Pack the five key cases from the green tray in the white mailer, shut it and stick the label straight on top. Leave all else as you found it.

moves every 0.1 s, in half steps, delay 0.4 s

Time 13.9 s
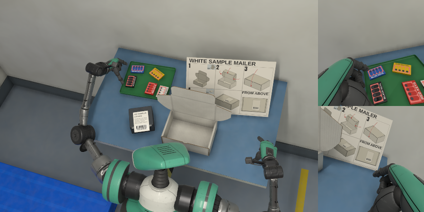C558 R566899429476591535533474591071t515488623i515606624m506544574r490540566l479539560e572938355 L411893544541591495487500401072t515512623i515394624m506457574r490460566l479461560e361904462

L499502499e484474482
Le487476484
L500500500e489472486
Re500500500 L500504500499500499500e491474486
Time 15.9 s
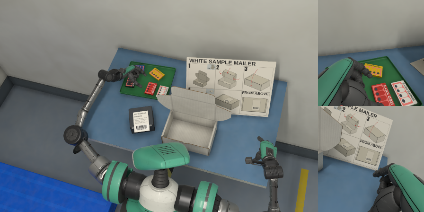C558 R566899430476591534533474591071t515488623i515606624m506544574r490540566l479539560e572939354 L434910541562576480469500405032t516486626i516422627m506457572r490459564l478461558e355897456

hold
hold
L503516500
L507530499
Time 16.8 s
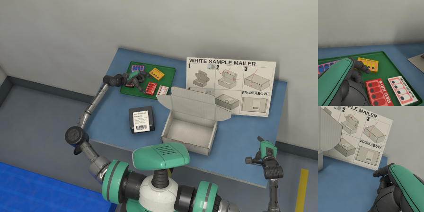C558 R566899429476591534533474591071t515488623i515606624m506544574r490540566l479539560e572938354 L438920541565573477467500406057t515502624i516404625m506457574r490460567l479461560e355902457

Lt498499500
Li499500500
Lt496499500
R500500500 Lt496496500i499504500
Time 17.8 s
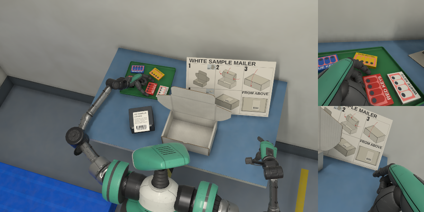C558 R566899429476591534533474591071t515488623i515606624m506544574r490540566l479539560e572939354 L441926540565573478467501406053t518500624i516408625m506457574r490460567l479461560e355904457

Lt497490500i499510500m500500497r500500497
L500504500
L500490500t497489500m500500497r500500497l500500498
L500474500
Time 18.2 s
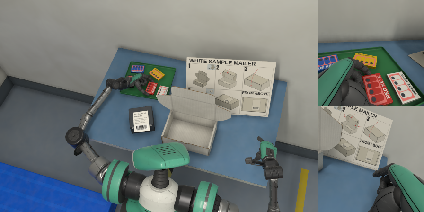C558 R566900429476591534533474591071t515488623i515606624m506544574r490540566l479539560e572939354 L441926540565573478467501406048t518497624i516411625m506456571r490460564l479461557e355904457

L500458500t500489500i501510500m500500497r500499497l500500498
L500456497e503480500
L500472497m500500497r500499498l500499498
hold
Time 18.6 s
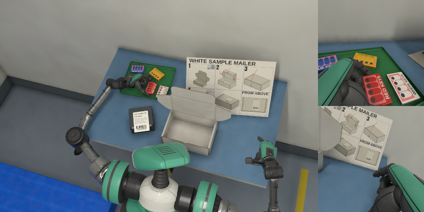C558 R566900429476591534533474591071t515488623i515606624m506544574r490540566l479539560e572939354 L441926540565573478467501406048t516496624i515411625m506456568r490460561l479460555e355904457

hold
Lt501490500m500499499r500499499l500499499
L499494499
L497482486
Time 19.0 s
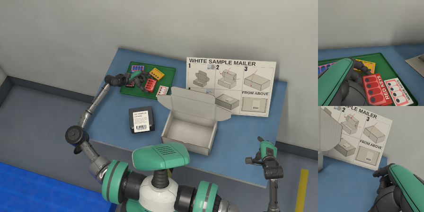C558 R566899429476591535533474591071t515488623i515606624m506544574r490540566l479539560e572938354 L441918540565573478467501406048t516496624i515411625m506456564r490459558l478459552e355900457

L493468467501500501500i500510500r499499499
L487460436501498504500
L483456412503496506500
L487458397503496506500
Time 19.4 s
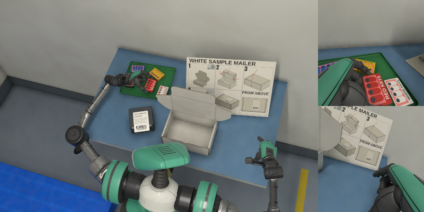C558 R566899429476591534533474591071t515488623i515606624m506544574r490540566l479539560e572939354 L441918540565573478467500406048t516496624i515411625m506455563r490458557l478458551e355900457

L494460393503498508500t502489500r500499500
L501460391503500508500
L508460392503500511500
L518462391503500511500
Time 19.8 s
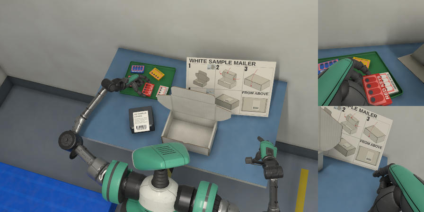C558 R566899429476591534533474591071t515488623i515606624m506544574r490540566l479539560e572938354 L438911529563575480468501405048t516496624i515411625m506455563r490458556l478458551e349899450

L528466392503502511500
L541474397503502511500
L551480401503502511500t499490500e513478513
L565492409501502510500e523470525
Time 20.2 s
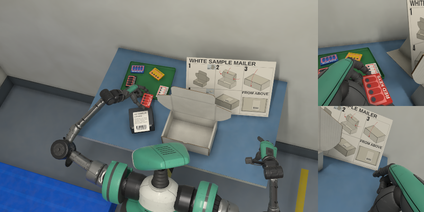C558 R566899429476591534533474591071t515488623i515606624m506544574r490540566l479539560e572939354 L438901505559579484470502405048t518496624i515411625m506455563r490457556l478458551e341898440

L576504421500502508500e534462539
L587522437499502507500
L595530450499502504500
L596540460499504501500
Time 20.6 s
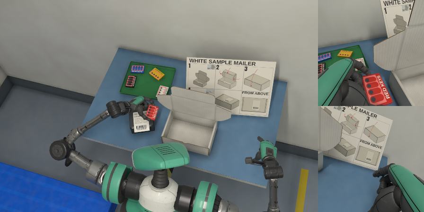C558 R566899429476591534533474591071t515488623i515606624m506544574r490540566l479539560e572938354 L447896484553584486470503405048t517496624i515411625m506455563r490457556l478458551e341896439

L596544469
L595550478e578476555
L593556483499502499500
L586560487
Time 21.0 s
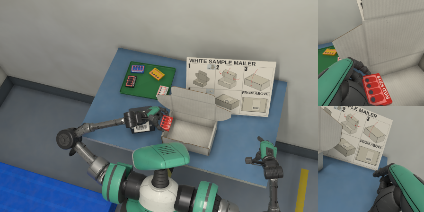C558 R566899429476591534533474591071t515488623i515606624m506544574r490540566l479539560e572938354 L465900471549586485469502405048t517496624i515411625m506455563r490457556l478458551e350888450

L574562491
L548556494499500499500
L524546499
L507538501e506510506
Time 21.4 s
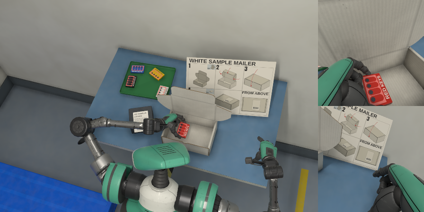C558 R566899429476591534533474591071t515488623i515606624m506544574r490540566l479539560e572938354 L485911466548586483466501406048t517496624i515411625m506455563r490457556l478458551e366884461

L503530500
L500516500
L499510499
hold
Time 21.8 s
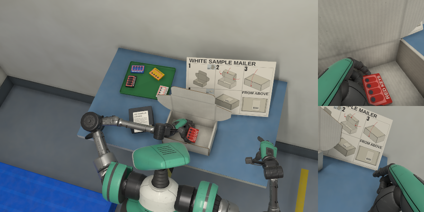C558 R566900429476591534533474591071t515488623i515606624m506544574r490540566l479539560e572939354 L494923465549586483466500406048t517496624i515411625m506455563r490457556l478458551e377886468

hold
Lt499492501i499507501
Lt500497500i500502500
Lt500501500i500499500
Lt500501500i500499500
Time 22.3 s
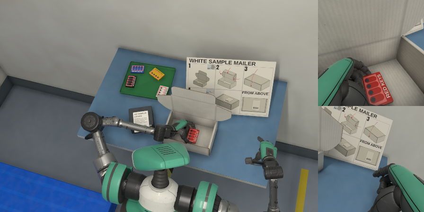C558 R566899429476591534533474591071t515488623i515606624m506544574r490540566l479539560e572939354 L494924465550585483466501406048t518496624i516411625m506455563r490457556l478458551e377887468

Lt499502500i499498500
Lt499502500i499497500
Lt498505500i499492500m500500502r500501501l500501501
Lt497510500i499487500m500501506r500500503l500500503
Lt496511499i499486498m500502507r500501504l500501504
Lt495509499i499491498m500501507r500501503l501503504
Lt494505498i499497499m500500505r500503504l501502505
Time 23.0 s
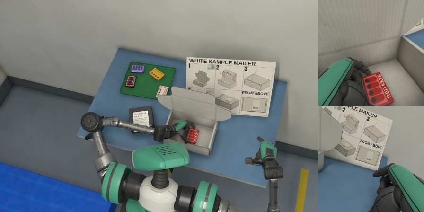C558 R566899429476591534533474591071t515488623i515606624m506544574r490540566l479539560e572939354 L494924465550585484467502406051t519499624i516410625m506455563r490457556l478458551e377887468

Lt496498500i499500500m500499504r500502506l501501505
L499500501t498492502i500507502m500499501r500501504l501500502
L497484500t498487503i500511503m500500497r500499498l501499498
L493464501500498503500r500500497
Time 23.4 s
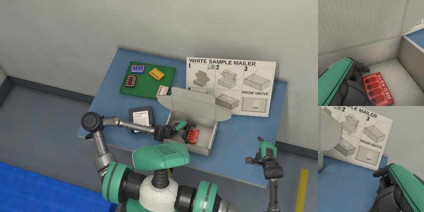C558 R566900429476591534533474591071t515488623i515606624m506544574r490540566l479539560e572939354 L495925465549585483466501406067t518509624i516398625m506457570r490458560l478460555e378887468

L477436503497494506500i500506501m500500497r500500497
L456416504494488509500m500500497r500500497l500500498
L438408506492482511500t500508498i500493498m500500504r500500504l500501503e469456469
L428410507490478516500r500501503l500500502
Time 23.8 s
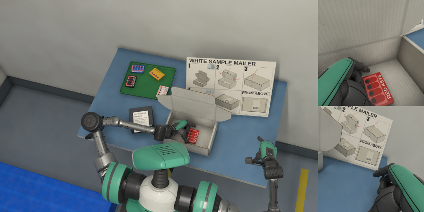C558 R566900429476591534533474591071t515488623i515606624m506544574r490540566l479539560e572939354 L494924465549585483466500406060t516504625i515402626m506456573r490460564l479461558e378887468

L424414512490476516500l500500503
L421418517490474516500r500500502
L415424526492472514500
L412434534493470510500
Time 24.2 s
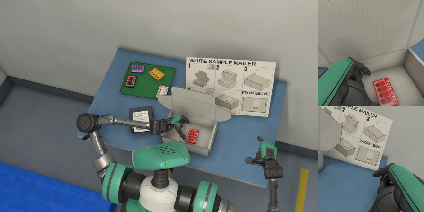C558 R566899429476591534533474591071t515488623i515606624m506544574r490540566l479539560e572939354 L488911466547587483472496404051t515498626i515408627m506456569r490460561l479460556e373880464

L411452550497468506500r500499501e460498472
L414472567503468500500e457508472
L424498579508468494500
L437522589513468490500
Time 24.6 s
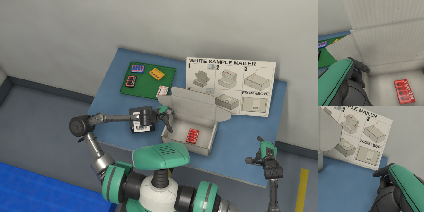C558 R566899429476591534533474591071t515488623i515606624m506544574r490540566l479539560e572939354 L470892470540591485494487401063t515506624i515400625m506457574r490461566l478461559e368874458

L451538595517470489500
L461544596518472487500
L472546596517474486500
L481546599517474486500e490524499
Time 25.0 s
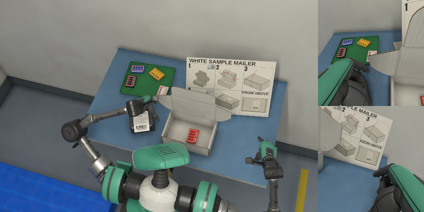C558 R566899429476591535533474591071t515488623i515606624m506544574r490540566l479539560e572939354 L453886483542591496516488402063t515506624i515400625m506457574r490460566l478460559e358877453

L490544603516474487500
L496540606514474486500
L505536609511474489500
L510530612510474490500
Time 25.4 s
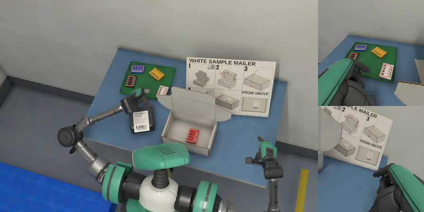C558 R566900429476591534533474591071t515488623i515606624m506544574r490540566l479539560e572939354 L444893501548587513533496406063t515506624i515400625m506457574r490460566l478460559e352886451

L516526612507474490500e551498542
L520526610507476490500e560496542
L523526607506476491500e565500542
L523530596504478493500e565506539
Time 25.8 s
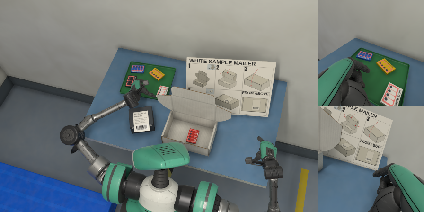C558 R566899429476591534533474591071t515488623i515606624m506544574r490540566l479539560e572939354 L443903526552579531551501414063t515506624i515400625m506457574r490460566l478460559e355889454

L517534565503484494500e547508527
L510538532
L504524510
hold
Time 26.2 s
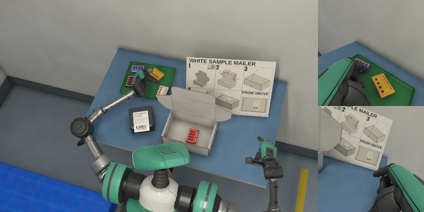C558 R566899429476591534533474591071t515488623i515606624m506544574r490540566l479539560e572939354 L446908549550575543565501424063t515506624i515400625m506457574r490460566l478460559e366889463

hold
hold
L503516506
L506532511
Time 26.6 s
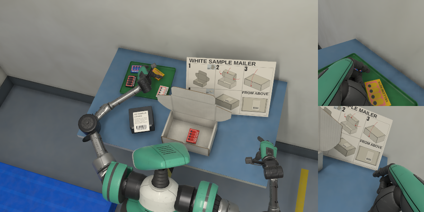C558 R566899429476591534533474591071t515488623i515606624m506544574r490540566l479539560e572939355 L448915558549573547570500428063t515506624i515400625m506457574r490460566l478460559e372891467

L507542516
L507538513
L507530510
L507522507
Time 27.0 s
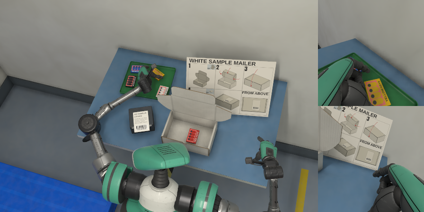C558 R566899429476591534533474591071t515488623i515606624m506544574r490540566l479539560e572939355 L448916558549573548570500428063t515506624i515400625m506457574r490460566l478460559e373891467

L504512504
L500506500500498500500
L500504500i499501500
hold
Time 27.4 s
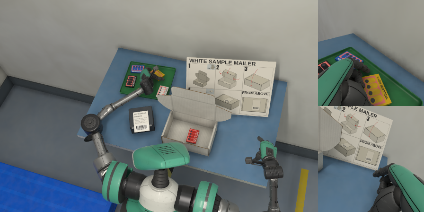C558 R566900429476591534533474591071t515488623i515606624m506544574r490540566l479539560e572939355 L450924561549573547570500428063t515506624i515400625m506457574r490460566l478460559e375894468

Lt499496500i498504500
L500504500t499491500i499510500
Lt499487500i499514500
Lt499487500i499514500
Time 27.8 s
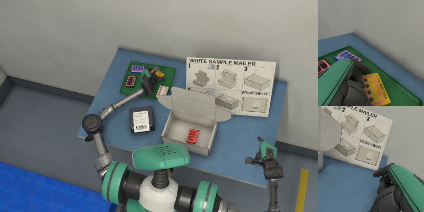C558 R566899429476591534533474591071t515488623i515606624m506544574r490540566l479539560e572939354 L450925562548573548570500429064t516507624i516400625m506457574r490460566l478460559e375895469

Lt499495501i499506501r500500499
Lt499492500i499510501m500500497r500500497l501500498
Lt499491500i499511501
Lm500500497r500500497l501500497
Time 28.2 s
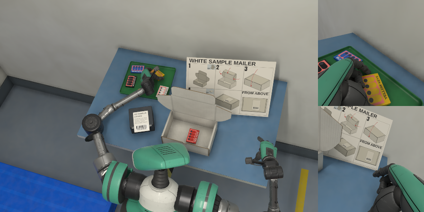C558 R566899429476591534533474591071t515488623i515606624m506544574r490540566l479539560e572939355 L450925562548573549570501429050t516497624i516408625m506457574r490460566l478460559e375895469

Lm500500497r500500497
Lm500500497r500500497l500500498
L500504500m500500497r500500497l500500498
L500490500e501488499
L500474500m500500497r500500497l500499498
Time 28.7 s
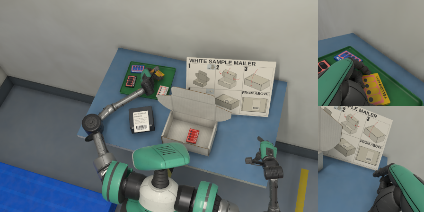C558 R566899429476591534533474591071t515488623i515606624m506544574r490540566l479539560e572939354 L450925562548573549570501429047t516495624i516409626m506456571r490460563l479460556e375895469

L501458499
L500458497m500500497r500499498l500499498
L500472500
hold
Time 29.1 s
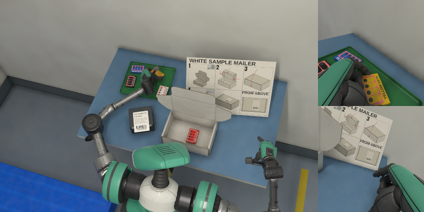C558 R566900429476591534533474591071t515488623i515606624m506544574r490540566l479539560e572939354 L450924562548573548570500429047t516496624i515410626m506456567r490460560l479460554e376894469

L500498500i501509500m500499498r499499499l500499499
hold
hold
Lr500499499
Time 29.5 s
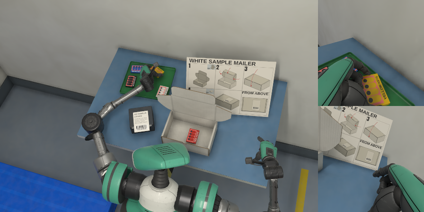C558 R566899429476591534533474591071t515488623i515606624m506544574r490540566l479539560e572939354 L450917562548573548570500429047t515496624i515410626m506456564r490459558l478459552e376891469

L499494490500504500500
L498482473499508501500
L497472446497512503500
L495472417496520504500e449486472
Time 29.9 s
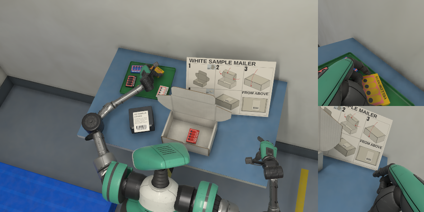C558 R566899429476591534533474591071t515488623i515606624m506544574r490540566l479539560e572939354 L450917562548573548570500429048t515496624i515410625m506455563r490458557l478458551e376891469

L494478398496526504500e438488463
L494480390494528506500
L495480388494530506500
L495476388494530506500
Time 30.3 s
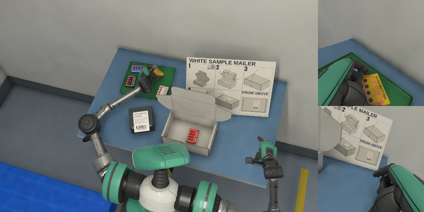C558 R566900429476591534533474591071t515488623i515606624m506544574r490540566l479539560e572939354 L450914556550574545567500426048t515496624i515410625m506455562r490458556l478458551e373891467

L495474388494532506500
L495470391493532504500e459498459
L497468393493532504500e460498461
L500466393494532506500e466496463
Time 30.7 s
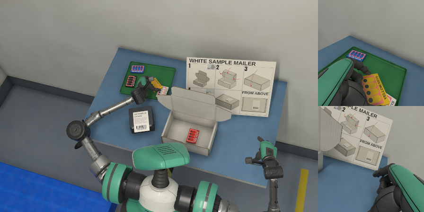C558 R566900429476591534533474591071t515488623i515606624m506544574r490540566l479539560e572939354 L449909532555577531550500413048t515496624i515410625m506455562r490458556l478458551e360890459

L504468391494534506500
L512466391496534504500
L525474395496536504500
L542482401499536504500
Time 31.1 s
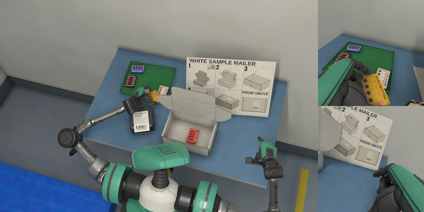C558 R566899429476591534533474591071t515488623i515606624m506544574r490540566l479539560e572939355 L448904512558580518533498405048t515496624i515410625m506455562r490458556l478458551e351890451

L561494411500536503500
L578508425500534503500e534472528
L590522440500530500500
L599530454501526499500
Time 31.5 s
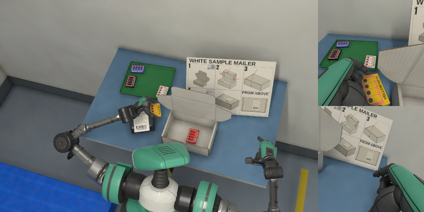C558 R566899429476591534533474591071t515488623i515606624m506544574r490540566l479539560e572939354 L451897489557582503510496401048t515496624i515410625m506455562r490458556l478458551e347889446

L600538464501524499500
L600544473503522500500e578480549
L595550478504518499500
L588554483503516497500
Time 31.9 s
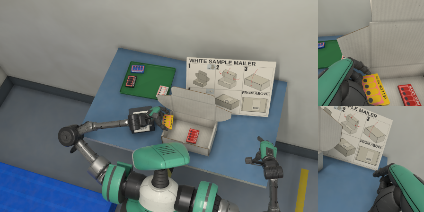C558 R566899429476591534533474591071t515488623i515606624m506544574r490540566l479539560e572939354 L468899472555583489484497401048t515496624i515410625m506455562r490458556l478458551e353884451

L569556487503512497500
L542550494
L518542499501502499500
L504534499
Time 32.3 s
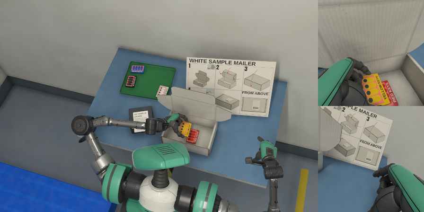C558 R566899429476591534533474591071t515488623i515606624m506544574r490540566l479539560e572938354 L486907466553583483471499404048t515496624i515410625m506455562r490458556l478458551e369881462

L500524500e499504501
L500510500
L500502500
hold
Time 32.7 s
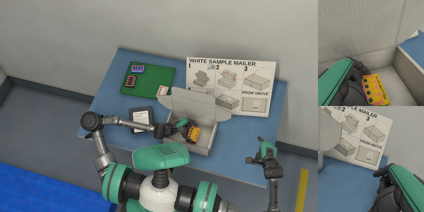C558 R566900429476591534533474591071t515488623i515606624m506544574r490540566l479539560e572939354 L497919464553583481465501406048t515496624i515410625m506455562r490458556l478458551e378884467

hold
Lt500495500i500505500
Lt499500500i500500501
L500498500t500501500i500499500
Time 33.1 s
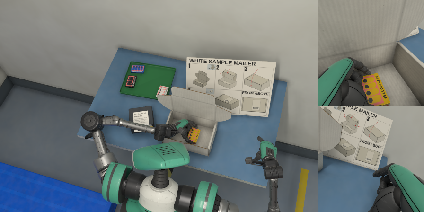C558 R566899429476591534533474591071t515488623i515606624m506544574r490540566l479539560e572939354 L497921464553583481465501406048t515496624i515410625m506455562r490458556l478458551e378884467

Lt500502500i500499500
Lt500502500i500498500
Lt500503500i500497500
Lt500506500i500495500m500501504r500500503l501502502
